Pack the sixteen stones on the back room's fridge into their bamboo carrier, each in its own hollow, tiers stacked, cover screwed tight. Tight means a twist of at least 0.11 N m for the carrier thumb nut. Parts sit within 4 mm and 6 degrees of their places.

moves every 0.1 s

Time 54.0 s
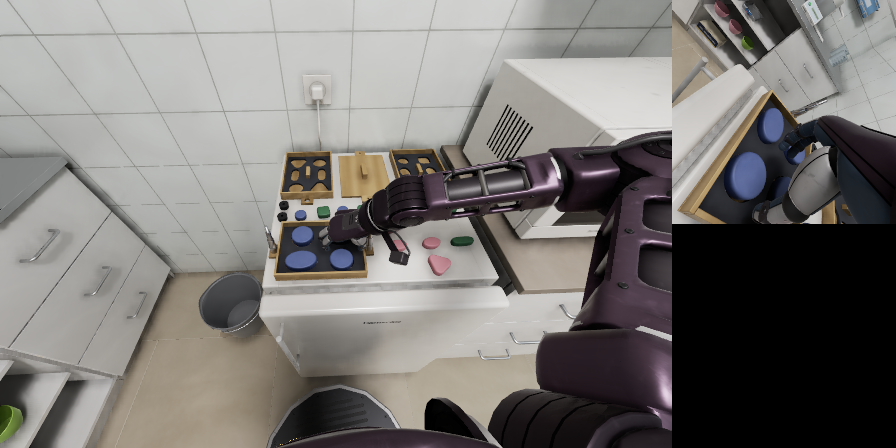C550 R505608326502597525400500509059t513503605i520575605m505575605r492534555l482533550e588542301

R519500498500505500500 B500500525
R519499498500505500500 B500500525
R518500497500505500500 B500500524
R518500497500505499500 B500500523
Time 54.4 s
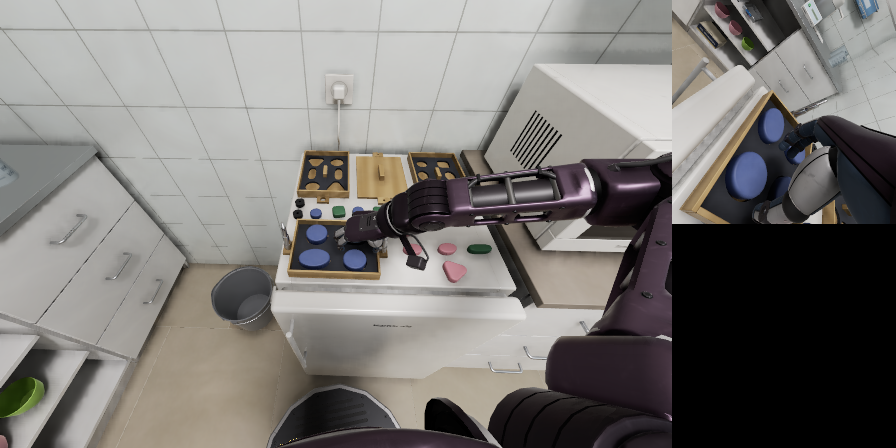C550 R513608325504597524401500516059t513503605i520575605m505575605r492534555l482533550e595543295

R518500497500505499500 B500500523
R517500497500505500500 B500500523
R516500497500505500500 B500500522
R514500497500505500500 B500500520
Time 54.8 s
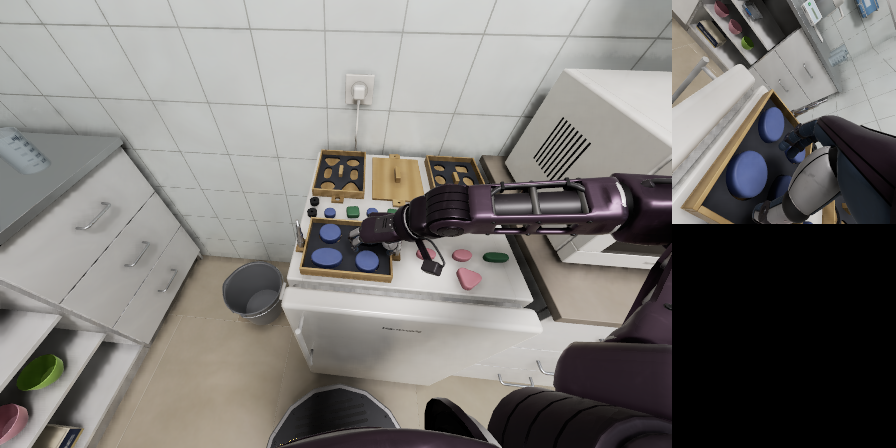C550 R520608324506597524403500523059t513503605i520575605m505575605r492534555l482533550e600545289

R514499497500504500500 B500500519
R513500497500504499500 B500500518
R512500497500503499500 B500500516
R510500497500503500500 B500500514
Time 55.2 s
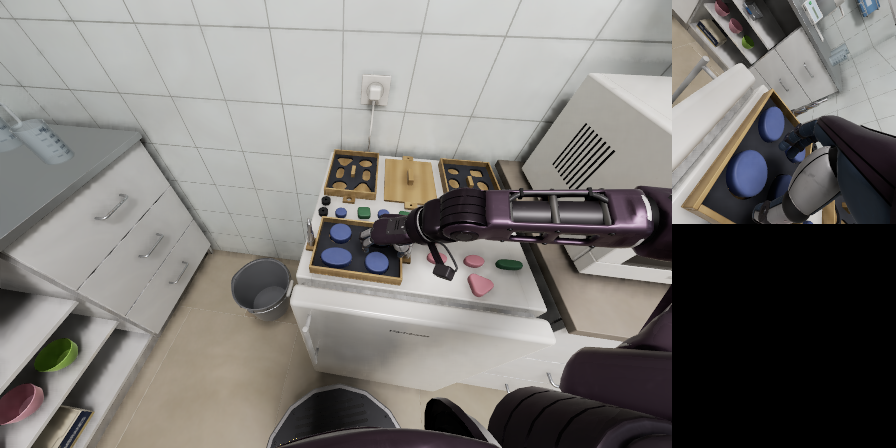C550 R526608323507597524404500528059t513503605i520575605m505575605r492534555l482533550e604546284

R509499497500503500500 B500500513
R508500497500503500500 B500500512
R507500497 B500500510
R505500498500501500500 B500500508
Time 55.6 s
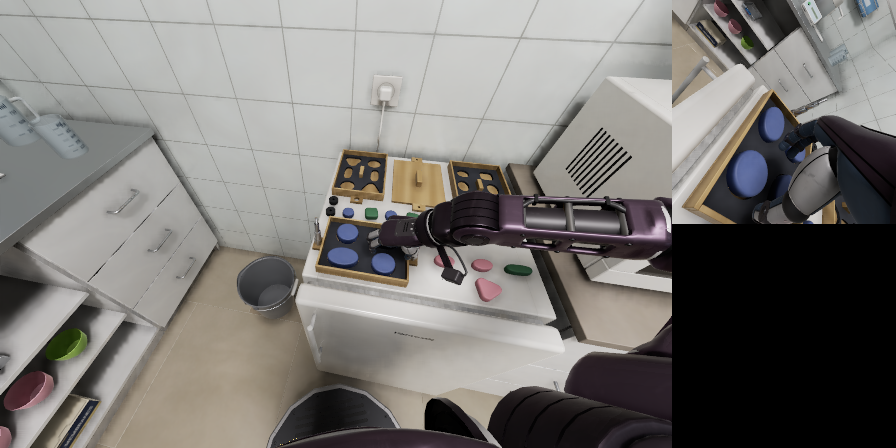C550 R529608322507597524405500531059t513503605i520575605m505575605r492534555l482533550e607547280

R504500498500501500500 B500500506
R502500499 B500500504
R501500499500501499500
hold
